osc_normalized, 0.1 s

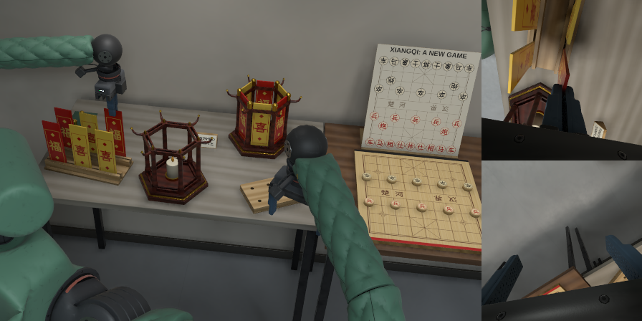R 498 -434 300, 0 -1 -100, 0 100 -1, 110. L 698 278 210, 0 0 -100, 96 27 0, 3. Base. Camera -432 -790 1256, 68 37 -63, 51 -86 4

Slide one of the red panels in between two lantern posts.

[0.000, 0.000, 0.000, 0.000, 0.000, 0.000, -1.00, 0.006, 0.002, 0.145, 0.000, 0.000, 0.000, 1.00, 0.000, 0.000, 0.000]
